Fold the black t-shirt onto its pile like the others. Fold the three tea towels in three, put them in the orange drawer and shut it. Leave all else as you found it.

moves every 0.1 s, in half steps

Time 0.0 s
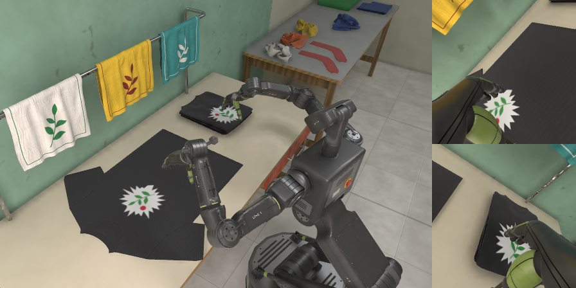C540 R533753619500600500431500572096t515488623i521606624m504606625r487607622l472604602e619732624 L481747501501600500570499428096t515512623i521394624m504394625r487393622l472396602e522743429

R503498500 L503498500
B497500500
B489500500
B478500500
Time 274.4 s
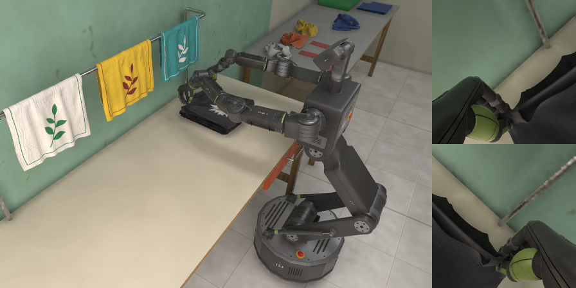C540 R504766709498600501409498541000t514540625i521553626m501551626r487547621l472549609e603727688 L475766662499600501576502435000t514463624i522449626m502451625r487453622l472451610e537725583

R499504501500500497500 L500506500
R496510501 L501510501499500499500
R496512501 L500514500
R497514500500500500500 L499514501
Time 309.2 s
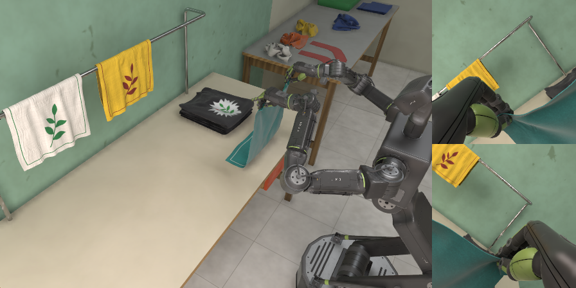C540 R595705614450583525426444537000t514546623i522552626m505550627r487547622l472549609e688718637 L562706562456583535565557449000t515456623i522448626m505452626r488453621l472412610e582719468

R535538479494500487500 L535538479491500490500
R535536479495500488500 L535538479491500490500
R535536476495500488500 L535538479491500490500
R534536477494500487500 L534538477492500488500
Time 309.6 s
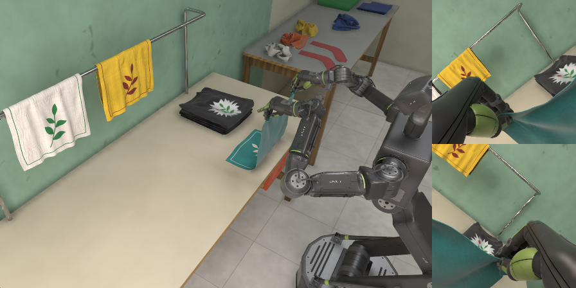C540 R603714609457588521421452539000t514546623i522552626m505550627r488547622l472549609e690721638 L570715557462588529569548446000t515455623i522448626m505452626r488453621l472412610e582721466

R528530483493500490500 L526530481495500491500
R520520487497500494500 L519522488495500494500
R512510492 L512510495
R504502499499500499500
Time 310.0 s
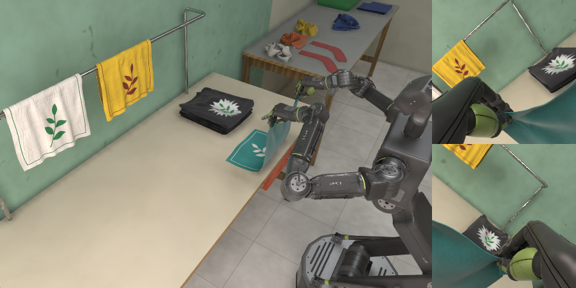C540 R607719607462590519419457540000t514546623i522552626m505550627r487547622l472549609e691723638 L574720554467591526571542444000t515455623i522448626m505452626r488453621l472412610e583723464

R503498500499500499500
R501498499
hold
hold
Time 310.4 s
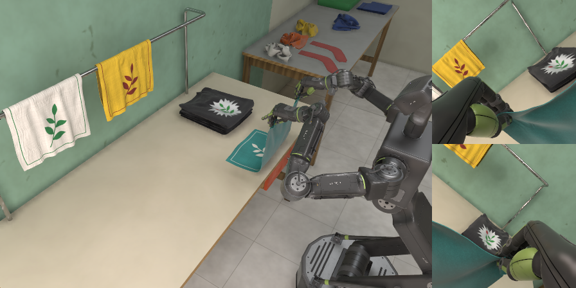C540 R607719607462591519419458540000t514546623i522552626m505550627r487547622l472549609e691723638 L574720554467591526571542444000t515455623i522448626m505452626r488453621l472412610e583723465

hold
R500498500
hold
hold
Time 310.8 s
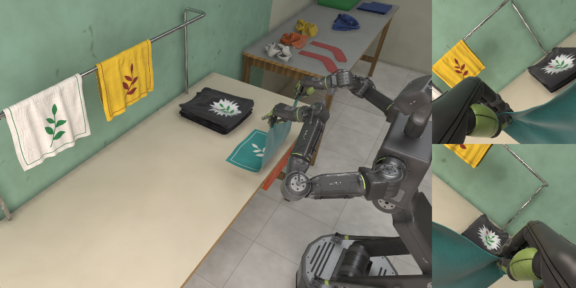C540 R607719607462591519419458540000t514546623i522552626m505550627r487547622l472549609e691723638 L574720554467591526571542444000t515455623i522448626m505452626r488453621l472412610e583723465

hold
L501498499
R500496500 L499496501
R491490502 L491490502
R481484509499500499500 L483484508499500499500
R470486517499500496500e487486495 L470486517497500497500e498488513
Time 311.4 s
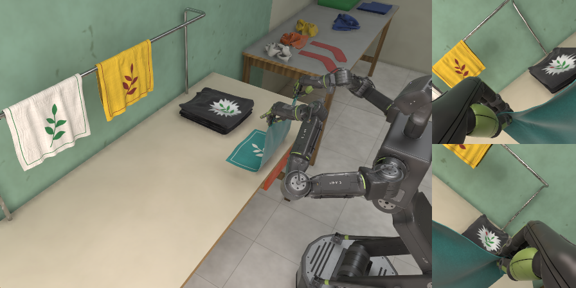C540 R604718608463591518418459540000t514546623i522552626m505550627r487547622l472549609e690722637 L572719555467591525572541444000t515455623i522448626m505452626r488453621l472412610e582722466

R461494522499500496500 L459494524496500496500e498492513
R458504525499500496500 L456504526496500496500e499498520
R459512526497500494500 L459512526499500496500e499504514
R461520525 L462518524499500496500e501508518
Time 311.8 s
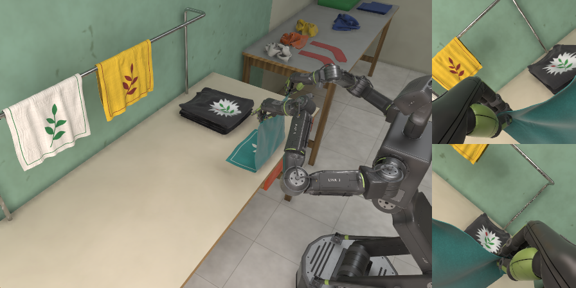C540 R595719613467593517417463541000t514546623i522552626m505550627r487547622l472549609e686720636 L562720561471593523573537443000t515455623i522448626m505452626r488453621l472412610e582721469

R465524521497500497500 L464524522497500497500e501512518
R469532520499500496500 L468532521497500497500e501516516
R471534518499500496500 L471534518497500497500e501516516
R471536518497500497500 L472534517e501516510
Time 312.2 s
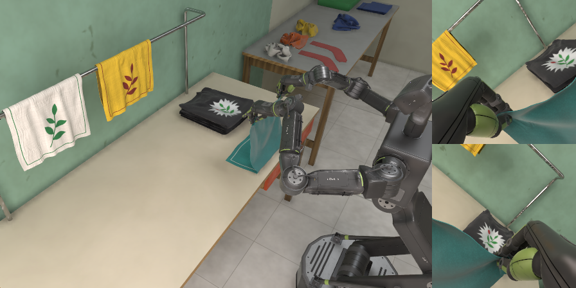C540 R587726618470594515415466541000t514546623i522552626m505550627r487547622l472549609e683723634 L555727566474594521574534442000t515455623i522448626m505452626r488453621l472412610e582724473

R472538517497500497500 L472538517499500499500
R472538517 L472538517497500497500
R472538517500500497500 L472538517497500497500
R471536518499500496500 L471536518497500497500
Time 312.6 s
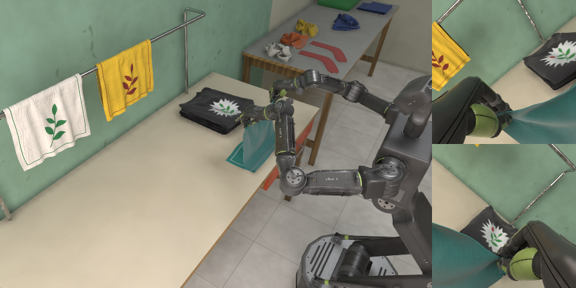C540 R581735622472595514415469542000t514546623i522552626m505550627r487547622l472549609e681727633 L548735570476595519575531441000t515455623i522448626m505452626r488453621l472412610e583727475

R471534518497500497500 L469536520497500497500
R471536518497500497500 L469534520497500497500
R471536518 L471534518
R470534517499500499500 L471536518499500499500
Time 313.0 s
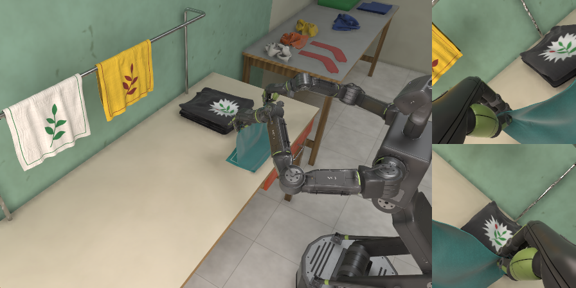C540 R574743627475596512414472542000t514546623i522552626m505550627r487547622l472549609e677730630 L541744575478596517575528440000t515455623i522448626m505452626r488453621l472412610e583730480

R471534518499500496500 L471536518497500497500
R471534518499500496500 L471534518497500497500
R472534517 L472532517
R480526513499500499500 L478524515499498499500
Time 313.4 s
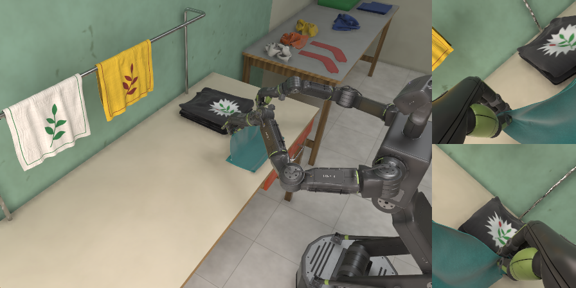C540 R567751631478597511413475542000t514546623i522552626m505550627r487547622l472549609e673732627 L534752579480597515576525440000t515455623i522448626m505452626r488453621l472412610e584732485

R487516509 L487516509
L494506503500500500500
hold
hold
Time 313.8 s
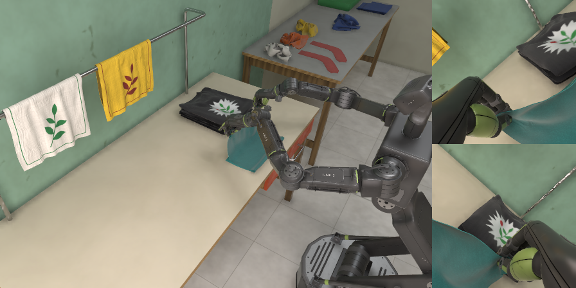C540 R565754632478597511413476542000t514546623i522552626m505550627r488547622l472549609e671732625 L532755580481597515576524440000t515455623i522448626m505452626r488453621l472412610e585732487

R501498499
hold
hold
hold
R510500493503500503500 L510500493503500503500
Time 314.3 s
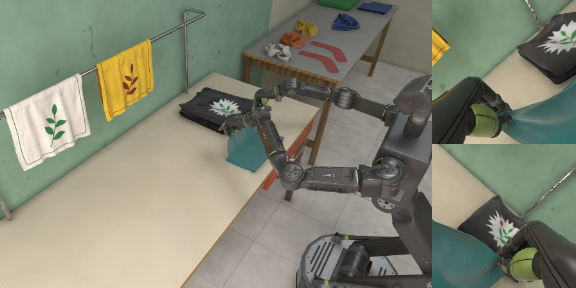C540 R565754632478597511413476542000t514546623i522552626m505550627r487547622l472549609e671732625 L532755580481597515576524440000t515455623i522448626m505452626r488453621l472412610e585732487

R519504485504500507500 L519504485505500506500
R528514480505500512500e533520518 L528512477508500509500e496522460
R535520476506500513500 L534520475508500512500e499526452
R536526478506500513500 L535528476509500513500e504532453
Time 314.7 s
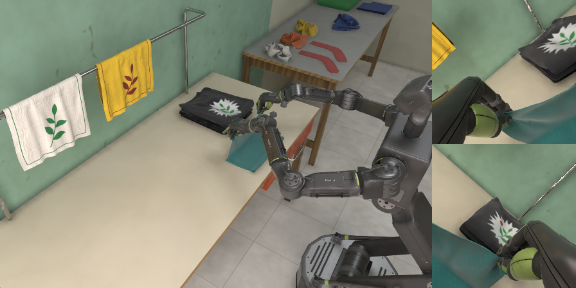C540 R570757629471595515415468541000t514546623i522552626m505550627r487547622l472549609e678737629 L537758576474595520575532442000t515455623i522448626m505452626r488453621l472412610e585737479

R535530479506500516500 L533530480509500513500
R531534480506500516500 L532534482511500512500
R529536482506500513500 L529536482511500512500
R529536482508500515500 L529536482509500513500
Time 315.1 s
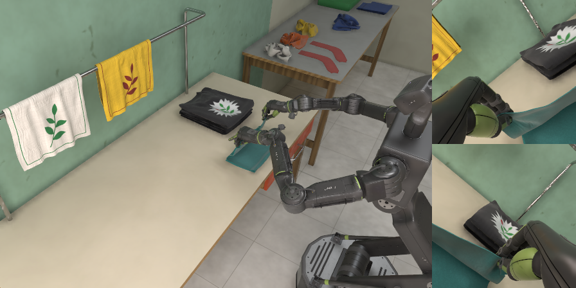C540 R576764625461590519419456539000t514546623i522552626m505550627r487547622l472549609e687745631 L543765572465590527571544445000t515455623i522448626m505452626r488453621l472412610e587746470

R529534482506500516500 L529534482509500513500
R530534483506500516500 L529536482509500513500
R532534482508500517500 L531534480511500515500
R532534482509502519500 L529534479512500516500
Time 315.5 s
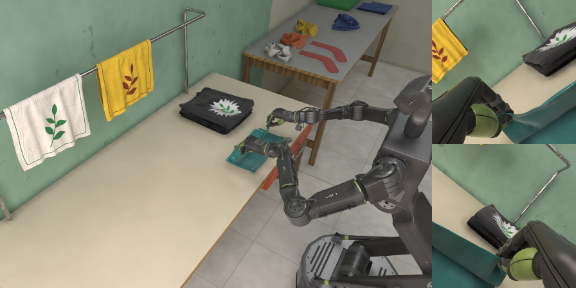C540 R582772621450583524425444537000t514546623i522552626m505550627r487547622l472549609e696755631 L549773569456583534565555449000t515456623i522448626m505452626r488453621l472412610e591755462

R531532480509500519500 L529534482513500515500
R531534480509500519500e536538489 L531534480515500516500e528540472
R532534482510500520500 L532534479513500518500
R532532479510500520500 L532534479513500518500
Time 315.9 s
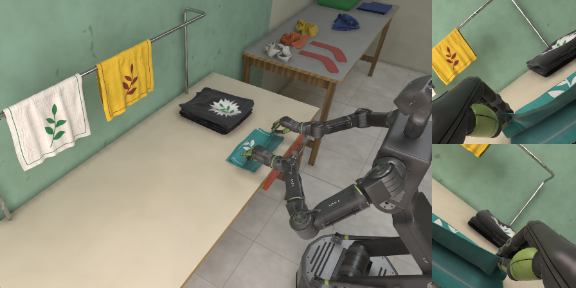C540 R589780617439573530435432532000t514546623i522552626m505550627r487547622l472549609e704764628 L556781565446573542558568455000t515456623i522448626m505452626r488453621l472412610e598764456

R533528480510500520500 L533530480515500519500
R529522484509500519500 L528522483512500516500
R520514487506500513500 L520514487508500512500
R510506493504500507500 L512506495504500507500
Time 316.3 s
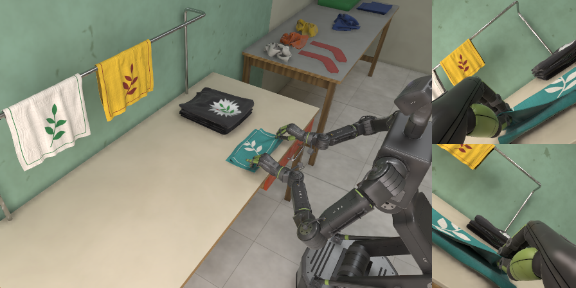C540 R594785614430562534444422527000t514546623i522551626m505550627r487547622l472549609e711771624 L561786561439563548550578461000t515456624i522448626m505452626r488453621l472412610e605771451

R503500497
hold
hold
hold
R503496497i497477489 L502494496501500501500
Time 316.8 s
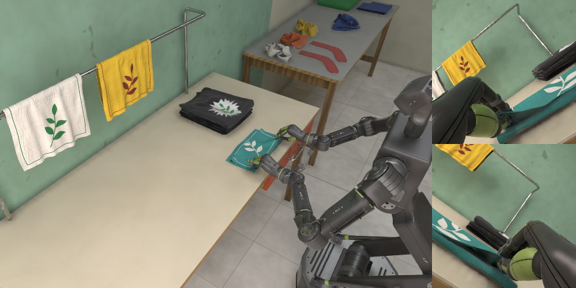C540 R594785613429561535445421527000t514546623i522551626m505550627r487547622l472549609e712771623 L562786561438562548549579462000t515456624i522448626m505452626r488453621l472412610e605771451

R504494499501500501500t505525487i498483492m500491494r500504500l499504500 L502494496t504474486i498517492m500506495r499496501l499500500
R504492499t502503497i499499498m499505497r500510500l498513501 L503494497501500501500t501496496i499501498m499492499r498486502l500510501
R503492500501500501500t501482501i500514499m500516498r499522502l500516501 L503492497501500501500t500515500i500486499m499484500r500482501l502516500
R503494500t502477502i501515500r500516501l500516500 L503492497503500503500t501521501i501485500m500485500r500483500l502512499
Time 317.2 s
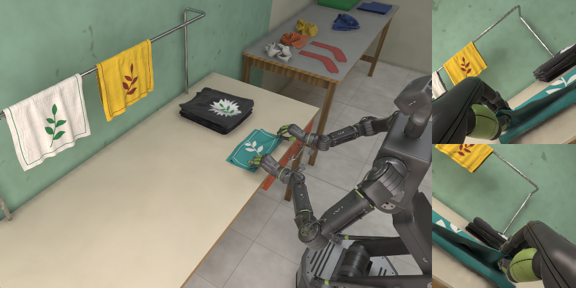C540 R595784613429561535445420526000t513544622i521556626m504557625r487557622l471560610e712771624 L562785561437561549548579463000t515457622i521444626m504445625r486442623l472422612e605771451

R504494499500500503500t503476502i500516499m501515499r501508499l501508499 L502494496t500523502i500485499m500483500r501491499l501510498
R504494499501500504500t501490501i500508500m500506500r501504498l501506499 L502494496501500501500t500510501i500493500m500492500r501496499l499500499
R503494500t500498500i500502500r500503499 L501492499501500501500t500502501i500498500r500498499l499500499
R503494500t500502500 Li500501500
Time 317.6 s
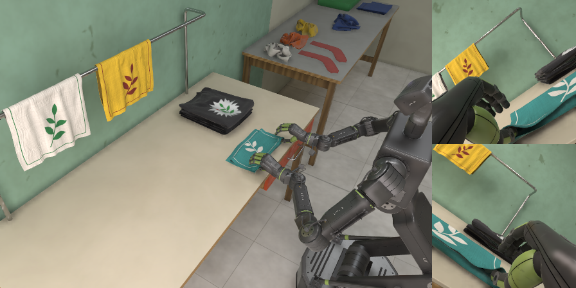C540 R595783613427559535447419526031t515523625i521570625m504569625r488568621l472570609e713771623 L562784560436559550547581464031t515476624i521431625m504431625r488433622l472429610e606772450

Rl500501500 L501498499m500501500
Rt500501500i500499500 L501498499t500499500r500499500
hold
hold
R509498495 L509498495
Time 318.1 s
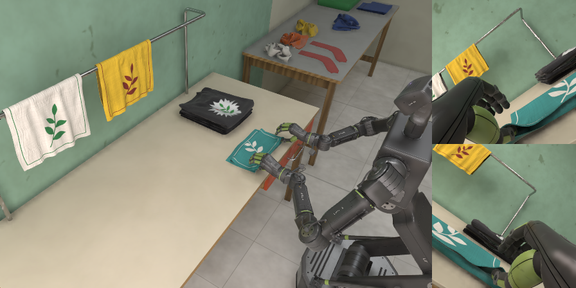C540 R595783613427559535447419526029t515525624i521568626m504569625r488569621l472571609e713771624 L562784560436559550547581464029t515475625i521432625m504432625r487431621l472429609e606772450

R517498489501500501500 L516496488501500501500
R526496484e515498502 L525496483503500503500e505496482
R532494482500500503500e518498502 L531494480
R533492480501500504500e521500500 L534492477501500501500
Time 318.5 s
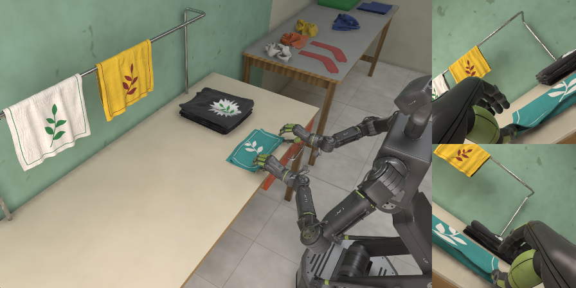C540 R600782610427558536448418525029t515525624i521568625m504569625r488569621l472571609e716771624 L567783557436558551546582465029t515475625i521432625m504432625r487431621l472429609e607771447

R532488482 L532490479501500504500
R526480484501500501500 L526482484
R522474488501500501500 L522474488
R510466493 L510464493
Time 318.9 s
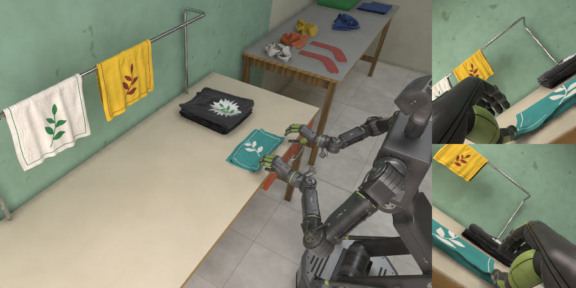C540 R606779607426556536450417525029t515525624i521568625m504569625r488569621l472571609e720771624 L572779553435556551544583465029t515475625i521432625m504432625r487431621l472429609e608771443

R503460497 L503460497
R500458500 L501460499
R500462500 L501460499
R501468499 L501466499
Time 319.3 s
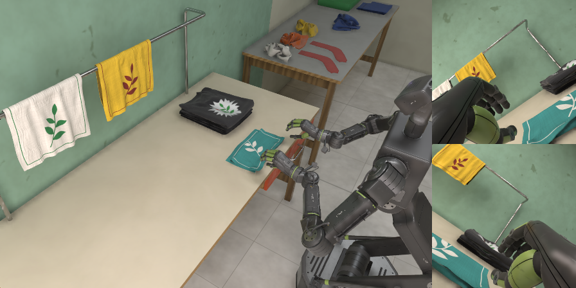C540 R606770607426556536450417525029t515525624i521568625m504569625r488569621l472571609e719769626 L573771553435556551544583465029t515475625i521432625m504432625r487431621l472429609e606768443

R501476499e492490510 L501476501
R501486499 L501488501
hold
hold
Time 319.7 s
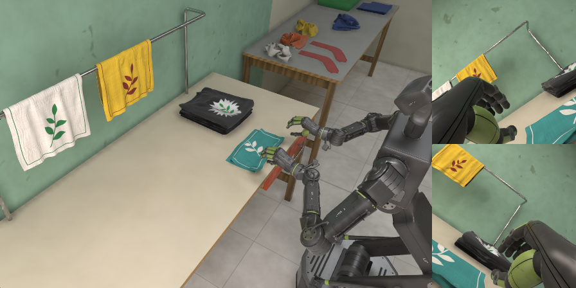C540 R606767607426556536450417524029t515525624i521568625m504569625r488569621l472571609e718768627 L573768553435556551544583465029t515475625i521432625m504432625r487431621l472429609e605768444

hold
R491486505504500507500t500488500i500512500m500512500r500512500l500512500 L493484507505500506500t500512500i500488500m500488500r500488500l501491500
R478470515508500515500t500481500i500519500m500517501r500514501l500518500 L482468516511500512500t500519500i500481501m500483501r501486501l501483501e492498515
R464452522510500523500m500516500r500514500 L469452528516500521500i500483500m500483500r500486501e489500526
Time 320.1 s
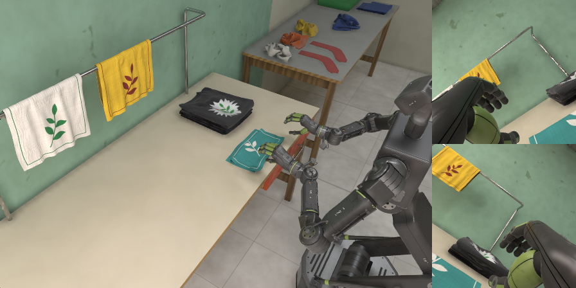C540 R603763609422549538456413521055t515512625i521582626m504582626r487580622l472585610e717768627 L570763556431549554539587470055t515488625i521418626m504419626r488420622l473415610e605768445

R455442525513500529500r500510500 L460442536520500525500r500490500e489504535
R452436528516500532500l500502500 L457436536521500526500l500497499
R453436529516500532500l500501500 L457436533523500528500
R455438528516500532500e458498495 L459438532521500529500
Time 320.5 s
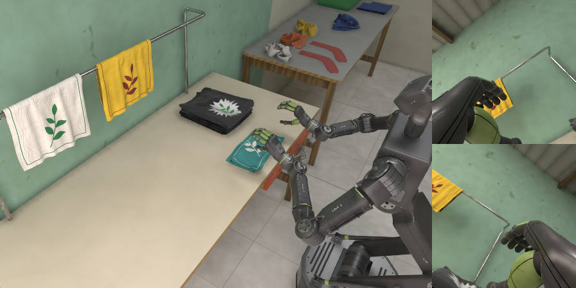C540 R592748615413525543478403511066t515506624i521587626m504587625r487588622l472590609e710768626 L559749564424525560520597485067t515494625i521412625m504413625r487412622l473412609e602769454

R456438526516500532500e455494495 L459438529521500529500
R458440525516500532500e452492492 L459438526523502528500
R459440526516500532500e447490492 L458440525523500528500
R459444526516500532500e444486492 L459444524523500528500
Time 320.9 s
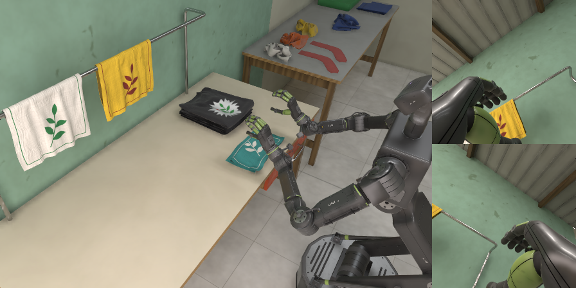C540 R582735622410498544501400499066t515506624i521587626m504587625r487588622l472589609e699766624 L550736571421498561498600501067t515494625i521412625m504413625r487412622l473411609e599768464

R459444526517500533500e438478492 L461442525523500528500
R462444524516500532500 L462442524521500526500
R464446522514500530500 L464446522521500526500
R471454516513500526500 L472456517517500522500
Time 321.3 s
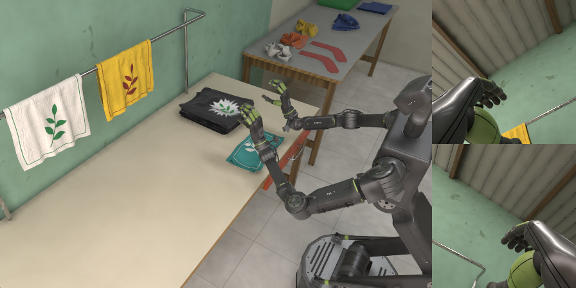C540 R573722627414472542525404488066t515506624i521587626m504587625r487588622l472589609e685761622 L541723576424472559478596517067t515494625i521412625m504413625r487412622l473411609e595762477

R481468509509500519500 L481468512512500516500
R493482504 L491482505
R500492500 L500492500503500503500
R503496500500500500500
